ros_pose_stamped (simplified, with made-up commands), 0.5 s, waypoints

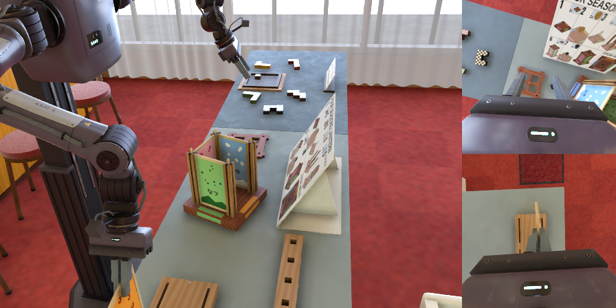R 438 -576 1042, 5 -45 -89, -99 -11 0, 4. L 473 321 1135, 49 12 -87, 24 -97 0, 58. Base. Camera 828 -1044 1694, -25 80 -54, 96 27 -6
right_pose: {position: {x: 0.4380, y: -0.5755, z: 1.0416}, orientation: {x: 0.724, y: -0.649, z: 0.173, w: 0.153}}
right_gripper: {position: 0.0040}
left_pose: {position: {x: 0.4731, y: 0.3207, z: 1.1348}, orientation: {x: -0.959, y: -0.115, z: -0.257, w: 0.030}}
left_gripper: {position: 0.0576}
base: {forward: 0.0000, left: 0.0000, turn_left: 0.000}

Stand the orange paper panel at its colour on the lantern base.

right_pose: {position: {x: 0.5019, y: -0.4615, z: 1.1603}, orientation: {x: 0.879, y: -0.415, z: 0.211, w: 0.101}}
right_gripper: {position: 0.0000}
left_pose: {position: {x: 0.4734, y: 0.3210, z: 1.1346}, orientation: {x: -0.959, y: -0.115, z: -0.257, w: 0.030}}
